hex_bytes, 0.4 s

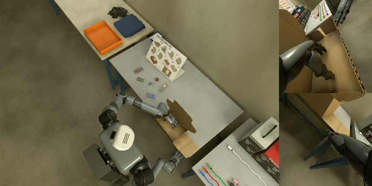R 236 1682 234, 1 100 -2, 71 1 70, 28, tips 58 103 74, 33 143 96, 6 153 102, -22 145 97. L 219 1620 539, 1 100 -1, -78 1 62, 83, tips 17 3 123, 28 -96 125, 6 -97 124, -17 -97 121. Base. Camera 2438, -3 88 47, 100 3 0

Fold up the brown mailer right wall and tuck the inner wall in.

7268695D48007F9600B4780080080080080080080080080080080080080080080080080080020480080C80B800800800800800800800800800800800800
